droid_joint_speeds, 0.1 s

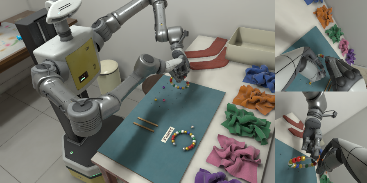R joints 86 44 -80 117 29 -45 54, 651 90 139, 49 19 -85, 41 81 41, 0, tips 18 40 122, 19 63 123, 7 48 68, -11 46 60. L joints 103 76 -105 126 95 -17 138, 613 98 139, 0 -98 -21, -58 -17 79, 1, tips 17 -38 134, 17 -63 135, 7 -49 68, -11 -47 60. Torso joints 511. Camera 888 -717 786, -41 64 -65, 89 45 -11

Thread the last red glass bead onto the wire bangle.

[-0.06, -0.05, 0.00, -0.05, -0.03, -0.02, 0.03, 1.00, 0.000, 0.000, 0.000, 0.000, 0.000, 0.000, 0.000, 0.000, 0.000, 0.000, 0.000, 0.000, 0.00, 0.00, 0.00, 0.00, 0.01, 0.00, 0.00, 1.00, 0.000, 0.000, 0.000, 0.000, 0.000, 0.000, 0.000, 0.000, 0.000, 0.000, 0.000, 0.000, 0.000]
